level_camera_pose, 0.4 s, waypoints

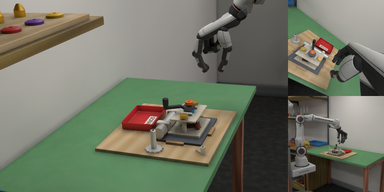R 216 451 1510, 0 100 -1, -92 0 39, 33, tips 21 39 176, 34 93 178, 9 94 178, -14 57 93, -30 55 84. Base. Camera 659, -2 34 94, 100 6 0
R554613627500600499408500539033t500500500i500500500m500500500r500500500l500500500 B500500500

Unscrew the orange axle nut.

R553614626500600499412500547033m500501500
